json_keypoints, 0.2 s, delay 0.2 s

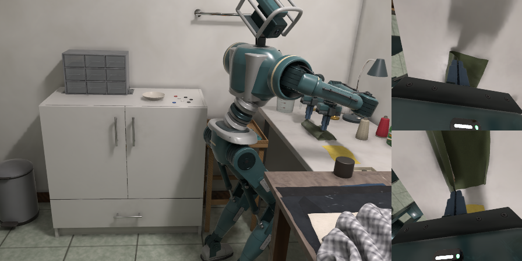R 397 -72 825, -9 3 -100, 95 -30 -9, 2. L 446 115 818, -9 2 -100, 95 -30 -9, 2. Base. Camera -842 -1400 1416, 36 87 -35, 93 -37 4
{"right": {"points": [407.2, -75.5, 944.2, 386.2, -69.2, 825.7, 406.9, -75.7, 823.7]}, "left": {"points": [456.9, 112.7, 937.5, 456.3, 112.0, 817.0, 435.5, 118.6, 819.1]}, "base": [0.0, 0.0, 0.000]}

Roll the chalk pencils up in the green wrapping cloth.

{"right": {"points": [429.2, -82.4, 931.1, 398.5, -73.0, 815.1, 417.2, -78.9, 811.3]}, "left": {"points": [475.4, 107.4, 925.8, 463.3, 110.5, 806.0, 444.5, 116.4, 809.7]}, "base": [-0.1, 0.0, 0.000]}
